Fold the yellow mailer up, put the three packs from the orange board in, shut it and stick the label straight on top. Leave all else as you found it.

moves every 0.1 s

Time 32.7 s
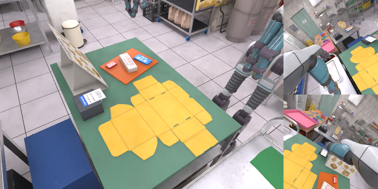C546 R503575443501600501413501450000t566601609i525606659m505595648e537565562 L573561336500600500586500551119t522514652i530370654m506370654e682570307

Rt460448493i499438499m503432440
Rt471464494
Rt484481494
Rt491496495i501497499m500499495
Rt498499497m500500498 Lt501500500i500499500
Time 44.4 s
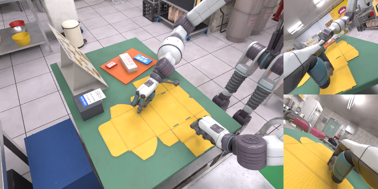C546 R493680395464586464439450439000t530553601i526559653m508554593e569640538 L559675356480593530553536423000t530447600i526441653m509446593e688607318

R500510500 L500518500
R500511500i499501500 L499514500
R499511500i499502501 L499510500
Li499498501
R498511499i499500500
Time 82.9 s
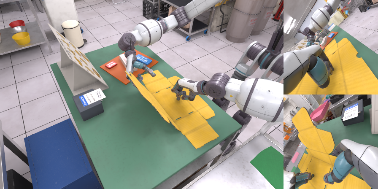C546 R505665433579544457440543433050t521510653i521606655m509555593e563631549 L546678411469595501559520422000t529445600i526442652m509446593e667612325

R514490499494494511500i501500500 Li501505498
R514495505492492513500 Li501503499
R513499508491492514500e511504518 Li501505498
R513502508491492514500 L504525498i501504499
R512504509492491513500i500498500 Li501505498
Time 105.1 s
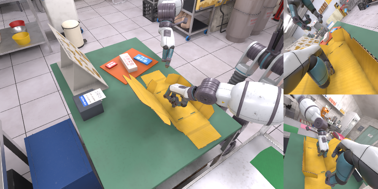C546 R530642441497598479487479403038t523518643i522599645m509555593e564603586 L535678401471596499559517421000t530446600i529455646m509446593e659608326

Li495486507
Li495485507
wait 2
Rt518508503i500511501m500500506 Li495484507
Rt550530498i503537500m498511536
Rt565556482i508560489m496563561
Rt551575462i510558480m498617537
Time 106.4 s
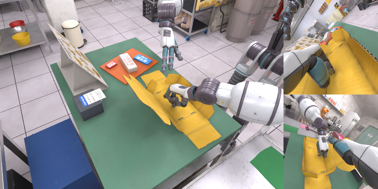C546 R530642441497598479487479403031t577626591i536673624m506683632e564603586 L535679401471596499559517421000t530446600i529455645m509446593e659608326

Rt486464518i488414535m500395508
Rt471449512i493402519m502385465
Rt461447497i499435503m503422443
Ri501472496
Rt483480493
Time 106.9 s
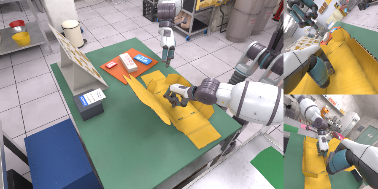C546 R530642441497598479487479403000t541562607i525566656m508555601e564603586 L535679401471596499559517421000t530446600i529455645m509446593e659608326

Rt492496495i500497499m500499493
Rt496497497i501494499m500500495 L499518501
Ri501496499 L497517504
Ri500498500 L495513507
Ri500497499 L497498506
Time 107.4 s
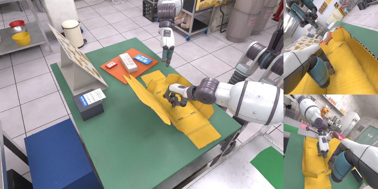C546 R530642441497598479487479403000t530555600i526561654m508555593e564604586 L534679402471596499559517421000t530446600i529457644m509446593e658608326

Rt499500500 L501480502501499500500
L511468492504495497500
R501501499 L522463483508491494500i499499501
R504505495500499500500 L531471477510489491500i500500501e531481482
R505510489500498500500 L533475476511488489500
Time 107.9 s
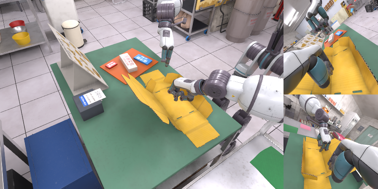C546 R529642440497598479487479403000t530555600i526560654m508554593e564604585 L542664397479598504568518429000t530445600i526439654m509446593e667602320

R505514481501496501500 L532477475511487488500i500502500
R506519476501495501500 L532480476511487488500
R508521472500494502500 L531483476512487489500i500501500
R509521470500493502500 L532488478513487490500
R510523471500493502500 L531495480514487492500i500501500
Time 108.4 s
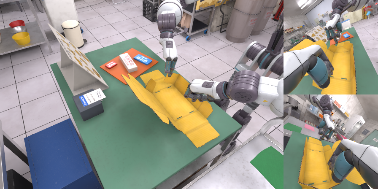C546 R532651428497598479498479402000t530555600i526560654m508554593e561614573 L559653385495598521586515451000t530446600i526440654m509446593e685594313

R508525474500494502500 L530502481514487494500i500501500e540492494
R506529481500496501500 L530505482514487495500
R504530487500497501500 L530505482514487495500
R502531494 L530504482514487495500
R501532499 L530506483515486495500
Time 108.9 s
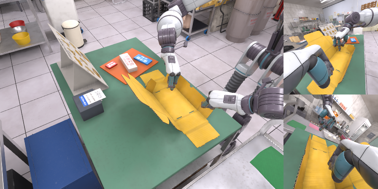C546 R535665418496598479505479402000t530555600i526560654m508554593e562622564 L574653376496590543596515477000t530446600i526440654m509446593e707590310

R501530501 L530506484515486495500
R501527500 L529509486514487495500
R500521500 L525517495513487494500
R500516500 L521527505513486492500
R500512500 L517533514512486491500
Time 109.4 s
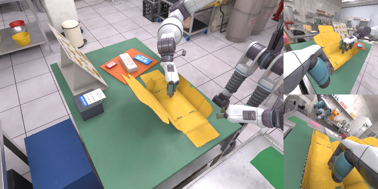C546 R535677418496598479505479402000t530555600i526560654m508554593e565626563 L588659372492578562600506505000t530446600i526440654m509446593e723587312

R500511500 L515535517511487492500e505504503
R500512501 L513530515509489493500
R500512501 L510523511506492495500
R500517501 L506514507503496497500
R500521501 L501506502
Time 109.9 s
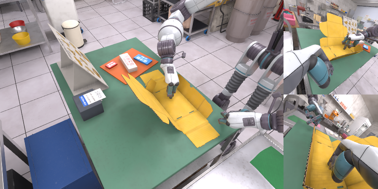C546 R535679418496597477505477403000t530554600i526558653m508554593e566627563 L594672379488569571597493522000t530446600i526440654m509446593e725590313

hold
hold
Ri500503501
hold
hold
hold
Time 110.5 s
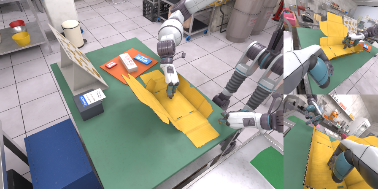C546 R535679418496597476505477403000t530554600i526558653m508554593e566627563 L594673379489570571597493522000t530446600i526440654m509446593e725590313

L496499498
L495499497
Ri499502501 L495499497
hold
Ri499504501
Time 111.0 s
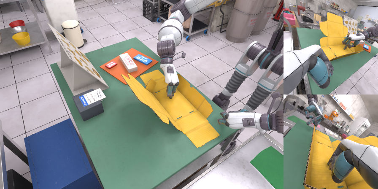C546 R535679418496597477505477403000t529554600i526558653m508554593e566627563 L593672379489570571597493522000t530446600i526440654m509446593e724590313

hold
Ri499505501 L497500499
R500522500 L491503502
R500524500i499506502 L483508506
L476511510
L472512510
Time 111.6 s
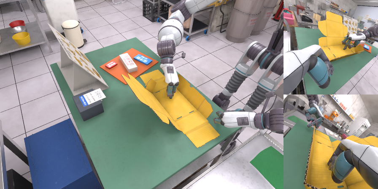C546 R535679418496597476505476403000t529554600i526559653m508554593e566627563 L588675382489569571597493522000t530446600i526440654m509446593e719594314

L471506502
L471497493499499499500
L471491489498499499500
L470490491497500499500
L470490497497500499500e477501498
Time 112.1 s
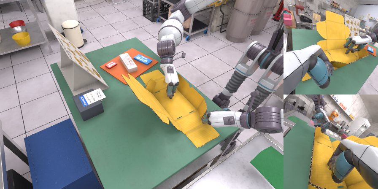C546 R535679418496597476505476403000t529554600i526558653m508554593e566627563 L575673381489571570597493523000t530446600i526441654m509446593e708599314

Ri499507502 L470491503497500500500
L471493510497500500500
L474495516497500499500
Ri498508502 L479497520497500499500i500499500
L484499523
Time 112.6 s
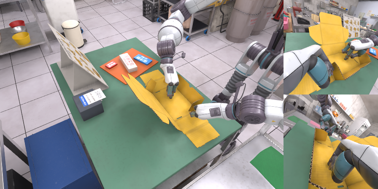C546 R535679418496597476505477403000t529554600i526559653m508554593e566627563 L563669386490574566597493523000t530446600i526441653m509446593e696603316

Ri498509503 L489502522498500499500
L493504519498500499500i500498501
L494501504499500500500
Ri499507502 L493496485501500500500e499490495
Ri498508502 L492489471e501481490
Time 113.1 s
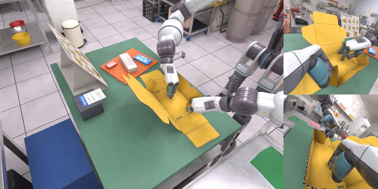C546 R535679418496597476505476403000t530554600i526559653m508554593e566627563 L559669393490576564597493523000t530446600i526440654m509446593e692605317

Ri498509503 L492484466502500499500i499500500
Ri498510503 L495490460506501497500e507491495
Ri498512503 L498499454510501495500i500501500e511508503
Ri498510503 L499508450513502493500e507519508
L495511447515503492500e495518509
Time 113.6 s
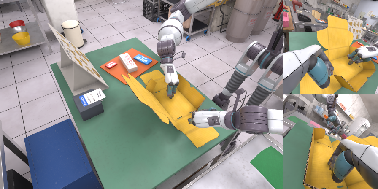C546 R535679418496597476505476403000t530554600i526560653m508554593e566627563 L558664372496568573597484520000t530446600i526440654m509446593e695604316

Ri498512503 L484512448513505492500
Ri499508502 L467513457508507494500i500501500
R500525500i499508502 L454515467503509495500
Ri498509502 L450516472501509495500i500501500
L456515480500508495500
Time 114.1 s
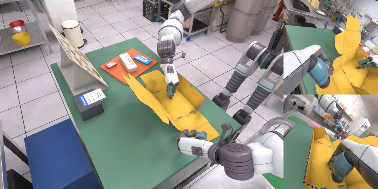C546 R535679418496597476505477403000t529554600i526559653m508554593e566627563 L543669352513556582596472504000t530446600i526440654m509446593e670611324

Ri498510503 L471517499500506496500
L485518516e480503509
L497517525e503505501
L505509525498497501500e522505495
L514502521498491503500e542504488
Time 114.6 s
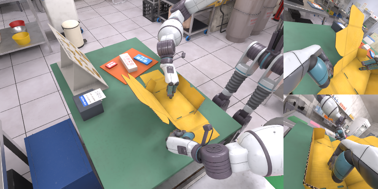C546 R535679418496597476505476403000t529554600i526559653m508554593e566627563 L537676359518556581595470500000t530446600i526441654m509446593e662614329

L519493516497487506500e555499483
L520490516496485508500e557494483
L516488521495485508500
L510488525494486509500
L505490527492488509500
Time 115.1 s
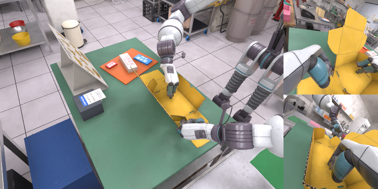C546 R535679418496597476505476403000t529554600i526559653m508554593e566627563 L546670369490564576595484526000t530445600i526439654m509446593e686610320

L500494525492491508500i500502499
L497496522492492506500
L495499519491492505500i501503499e509524512
L492500517490492505500e509537521
L491502516488491505500e506542526
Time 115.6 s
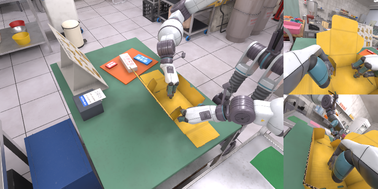C546 R535679418496597476505476403000t530554600i526559654m508554593e566627563 L545668380471573561591501542000t530445600i526442653m509446593e692616323

L488502514486489504500i500502499e501542529
Ri498510502 L487504512486488503500i500501500e497541531
L488504508489490503500i500501500e495533528
L492504504493493502500e497521519
Ri498512503 L498504498499499500500i499498500
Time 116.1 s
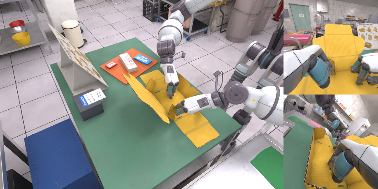C546 R535679419496597476505476403000t529554600i526560653m508554593e566627563 L540667386457581540582517554000t530446600i526442653m509446593e692632335

Ri498510502 L504502494505504498500i499498500
L511498489508507497500
Ri498512503 L519494488509507498500i499498500
L527489487
Ri498513503 L533486484i499498501
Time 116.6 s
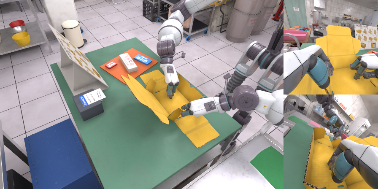C546 R535679418496597476505476403000t529554600i526559653m508554593e566627563 L549664382462577551587510549000t530446600i526441653m509446593e700622327

L535483477i500498501
Ri498513503 L533481470500502498500i500499500
Ri498513503 L526483470497507497500i500501500
L517488474493512496500
Ri498514503 L509492479491515495500
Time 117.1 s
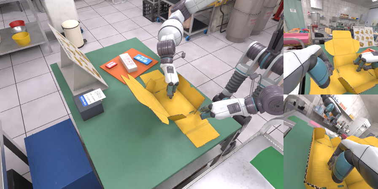C546 R535679419496597476505477403000t529554600i526560653m508554593e566627563 L565654370469581550591510541000t530446600i526440654m509446593e714603316

L505494483490516494500
L504494484490516494500e491468486
L505493484490516494500
Ri498515504 L505493483490516494500
L504494485491516495500
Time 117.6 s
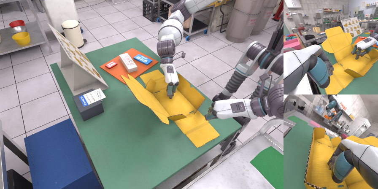C546 R535679419496597476505477403000t529554600i526560654m508554593e566627563 L570650362489591539599507512000t530445600i526440654m509446593e710588310

Ri498514503 L504494485491516495500
Ri498513503 L504495486491515495500
Ri498511503 L503496488492513496500
Ri498513504 L501498492495509496500
Ri498512503 L499500495
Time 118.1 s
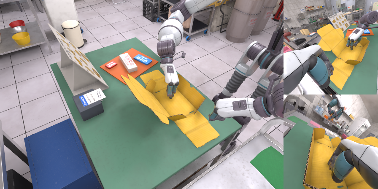C546 R535679418496597476505476403000t530554600i526560654m508554593e566627563 L574647356502596526599501488000t530445600i526440654m509446593e707584309

Ri498511503 L497501497499501499500
Ri498512503
hold
hold
hold
L497505498
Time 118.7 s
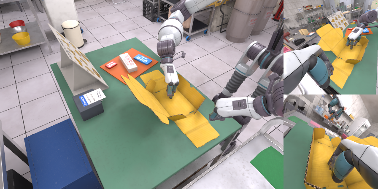C546 R535679419496597476505476403000t529554600i526560654m508554593e566627563 L574646356503597525599500487000t530445600i526440654m509446593e706583309

L497506498
L497506498
Ri498511503
hold
hold
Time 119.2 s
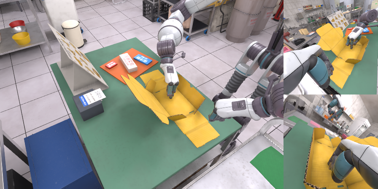C546 R535679418496597476505476403000t529554600i526560654m508554593e566627563 L574647356503597525599500487000t530445600i526440654m509446593e706584309

Lt500499502i500498501
Lt499500516i498482504
Lt496518543i496458504
Lt492552551i496445500
Lt493564534i498447495
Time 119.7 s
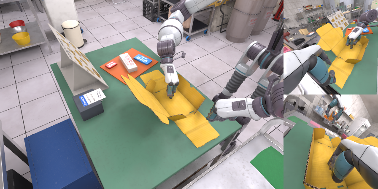C546 R535679418496597476505476403000t530554600i526560654m508554593e566627563 L574647356503597525599500487034t524475650i522397658m509446593e706584309

Lt496551510i499466494
Lt499523499
Lt500508499i500491497
Lt500503499
Li500494498
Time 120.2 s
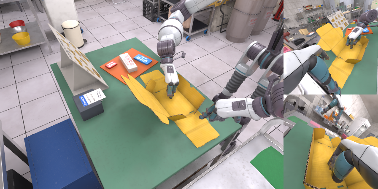C546 R535679418496597476505476403000t530554600i526560654m508554593e566627563 L574647356503597525599500487082t522513652i522376655m509446593e706584309

Lt500501500
hold
hold
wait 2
Ri498511502
hold
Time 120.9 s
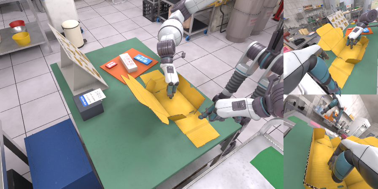C546 R535679418496597476505476403000t530554600i526560653m508554593e566627563 L574647356503597525599500487084t522514652i522374654m509446593e706584309

Ri498509502
Ri498510503
Ri499507503 L498502498
Ri499505502
Ri499504502
Ri499502501 Lt500498500i500501500
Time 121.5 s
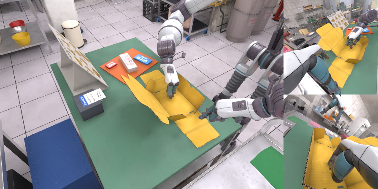C546 R535679418496597476505476403000t530554600i526560653m508554593e566627563 L574647356503597525599500487084t522514652i522374654m509446593e706584309

Ri500501501 L497503499500502500500t500495502i500504501
Ri500499500 L496504499500504501500t500491501i500507500
L495506499499507502500t500489501i500506499
Ri500497499 L494507499498510503500t500489501i500508499
L494508499498513503500t500493499i500508499
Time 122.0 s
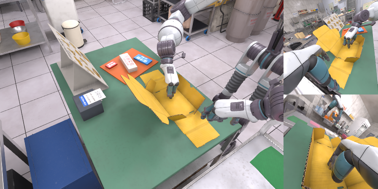C546 R535679418496597476505476403000t530554600i526557653m508554593e566627563 L573649356502597523597504475063t522499654i522386655m509446593e705585309

L494508499498513503500t500496499i500510500
Ri500499499 L494508500498513504500t500494499i500510496
L494508500498514504500t500491500i500507496e492503500
Ri500501500 L495509500497514504500t500491498i500505493
Ri500501500 L494509499497513504500t500490492i500504493
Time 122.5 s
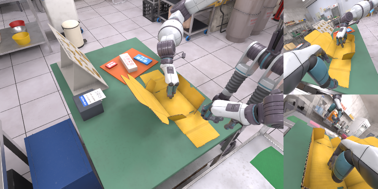C546 R535679417496597476505476403000t530554600i526557652m508554593e566627563 L571653356500598518587509451045t522488652i522400648m509446593e701587309

Ri500502500 L494508500498513504500t501493496i500504498
Ri500501500 L494508500498514503500t500489501i502512496m500500497
Ri501496499 L494508500498514503500t499503502i500500499m500499500
Ri500501501 L494509499498513504500t500500494m500500501
Ri501494498 L494509500498513504500t500495494i500500501m500501500
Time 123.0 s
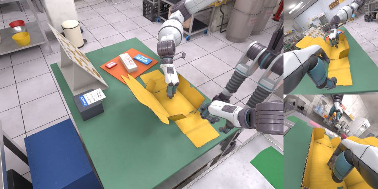C546 R535679417496597476505476403000t530554600i526557652m508554593e566627562 L569656356496599515571513431037t522482647i522403645m509446593e697591311

Ri501495498 L495509500497514504500t501484494i502512498m500501496
L495511500497514503500t500501499i500500499m499500500
Ri501494497 L494517499497513502500t500507498i499493500m500499502
Ri501493497 L495526500496510501500
L496533500496506500500t500504499e490509504
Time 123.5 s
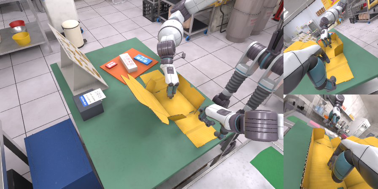C546 R535679417496597476505476403000t530554600i527556652m508554593e566628562 L568664356493599510554512416037t522482643i522402645m509445593e691597313

L497533500497502499500e492507504
Ri502491496 L498526499498500498500
Ri502490496 L498516499
Ri502489495 L498509500499500499500
hold
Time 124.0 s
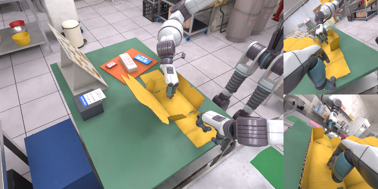C546 R534679417496597476505476403000t530554600i528555652m508554593e566627562 L568674356495600508553509416038t522482643i522402645m509445593e688599315

hold
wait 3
L499500501
hold
L499500501
hold
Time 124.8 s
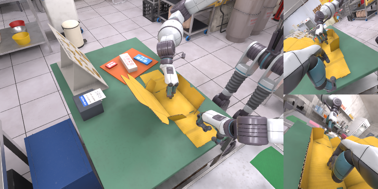C546 R534679417496597476505476403000t530554600i528555652m508554593e566627562 L568673357495600507553509416038t522482643i522402645m509445593e688599315

Ri501489494
hold
L497505498
L496510497
L497514497
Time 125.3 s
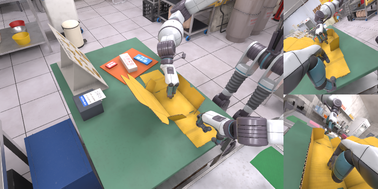C546 R535679417496597476505476403000t530554600i527555651m508554593e566628562 L568675356495600507553509416038t522482643i522402645m509445593e688600315

L497513498
L498512499
L498512501
L497510504
L494505507
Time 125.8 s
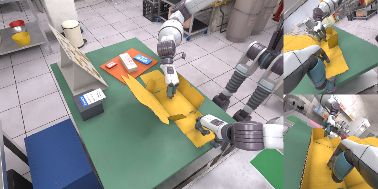C546 R535679417496597476505476403000t530554600i527555651m508554593e566627562 L568680356495600507553509416038t522482643i522402645m509445593e687602316

L493503510
L492503511
L494503507
L496503504
Lt500496500
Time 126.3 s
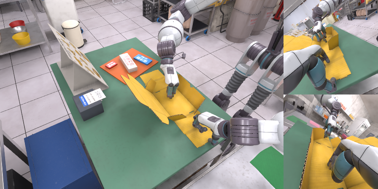C546 R535679417496597476505476403000t530554600i527554651m508554593e566627562 L566679359496600506553508416041t522485644i522402645m509445593e685603317

Lt500495500
hold
L496501503t500495499
L496498503t500495498
L496495503t500494498
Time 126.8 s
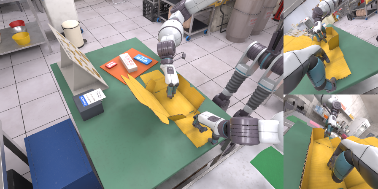C546 R535679417496597476505476403000t530554600i527554651m508554593e566628562 L566679359496600506553508416040t522484645i522402645m509445593e685603316

L496492503t500494497
L496491504502500501500t500494497e500495497
Ri502491496 L496491503t500494497
L496492503502500501500
L495491504503500501500
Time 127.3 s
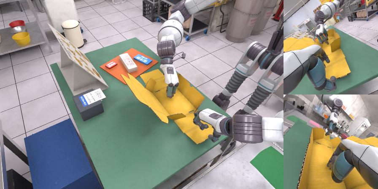C546 R534679417496597477505477403000t530554600i527551650m508554593e566628562 L565674360494599508553510416038t523482643i522402645m509445593e686600315

L495490505504500502500
L495488506505500503500
L495487507507500504500t499496499
L494487507508500504500t499497499
L493487509509500505500t499497499
